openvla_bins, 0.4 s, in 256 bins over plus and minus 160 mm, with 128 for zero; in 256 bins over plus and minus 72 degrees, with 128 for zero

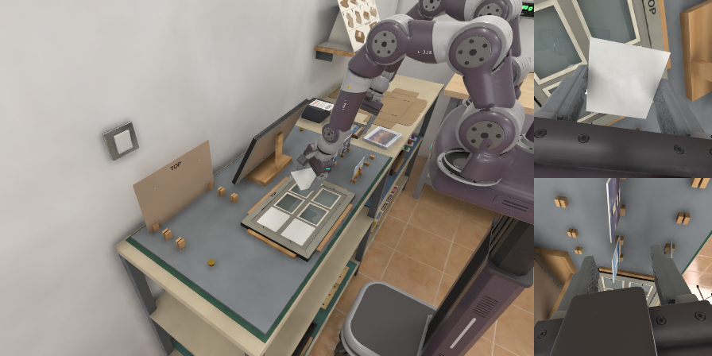R 360 -203 1243, -35 83 43, 88 45 -14, 62. L 136 -2 1046, -27 59 76, -41 -79 47, 75. Base. Camera 758, 0 -79 -62

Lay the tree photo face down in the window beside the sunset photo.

131 130 137 125 145 134 169 93 158 132 115 116 85 199 128 128 128
